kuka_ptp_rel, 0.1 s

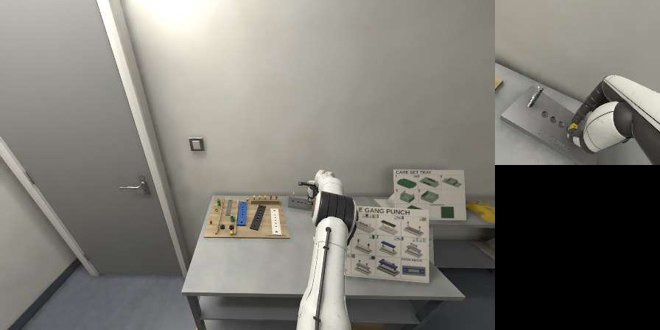R joints 39 53 60 2 34 -26, 737 -494 52, 2 -2 -100, 87 -50 3, 0, tips 22 52 177, 23 82 178, 9 63 92, -14 60 81, -31 59 74. Torso joints 510. Base. Camera 30 129 756, 85 -24 -46, -27 -96 0

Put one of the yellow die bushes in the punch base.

PTP_REL {A1 0.31, A2 0.33, A3 -0.27, A4 1.51, A5 0.43, A6 -1.88}
GRIP(0.3)
